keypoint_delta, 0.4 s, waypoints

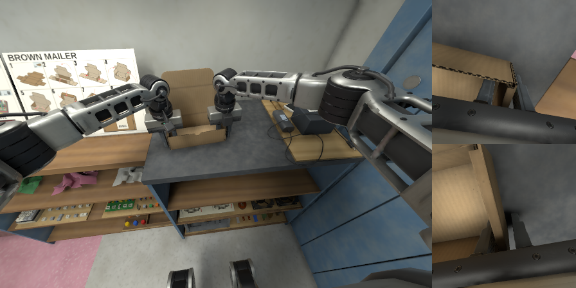R 29 398 437, 0 100 0, 97 0 26, 26. L -168 398 395, 0 100 0, -97 0 -25, 26. Base. Camera 1233, 0 72 69, 100 0 0

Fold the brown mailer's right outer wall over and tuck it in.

R500500500499499501499499501 L499499500502500500502499500 B500500500
